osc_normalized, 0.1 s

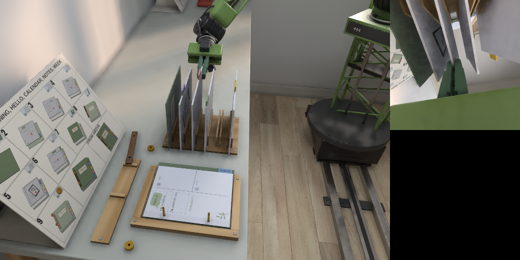R 1168 -79 158, 71 65 -26, -67 74 0, 3. Base. Camera 1727 563 659, -49 -59 -64, -77 64 1

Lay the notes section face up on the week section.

[0.028, 0.019, 0.143, 0.000, 0.000, 0.000, 1.00, 0.000, 0.000, 0.000]
